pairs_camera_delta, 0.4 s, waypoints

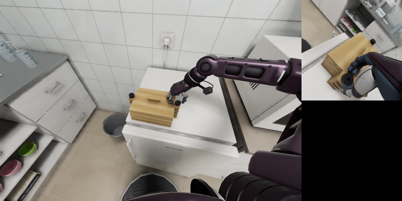R 126 6 513, 16 64 75, -98 4 18, 34, tips 13 16 104, 20 62 105, 5 62 105, -8 34 54, -18 33 48. Base. Camera 513, 0 -64 -77

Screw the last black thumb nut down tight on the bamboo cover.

position x=+2 y=+3 z=+1 rotation rx=-0.2 ry=-36.1 rz=-42.4 grip=-9 thumb thumb_x=+0 thumb_y=+5 thumb_z=+0 index index_x=+0 index_y=-4 index_z=+0 middle middle_x=+0 middle_y=-5 middle_z=+0 ring ring_x=+0 ring_y=+0 ring_z=+2 little little_x=+0 little_y=+0 little_z=+2 | base forward=+0 left=+0 turn_left=+0.0
